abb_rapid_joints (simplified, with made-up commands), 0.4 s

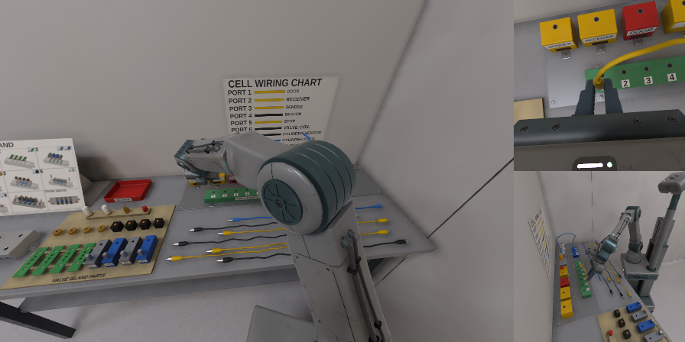R joints -50 25 10 89 -34 44 61, 463 487 139, 50 19 -84, 29 -96 -4, 13. Torso joints 374. Base. Head 14 37. Camera 8 172 579, 77 20 -61, 25 -97 0
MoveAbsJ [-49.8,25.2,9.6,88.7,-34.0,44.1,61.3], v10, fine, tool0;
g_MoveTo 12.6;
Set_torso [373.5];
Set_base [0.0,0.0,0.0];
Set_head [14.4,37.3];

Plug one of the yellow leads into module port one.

MoveAbsJ [-51.6,30.1,6.0,89.4,-40.8,37.3,64.7], v150, fine, tool0;
g_MoveTo 0.0;
Set_base [-0.1,0.0,0.0];
Set_head [14.4,37.4];
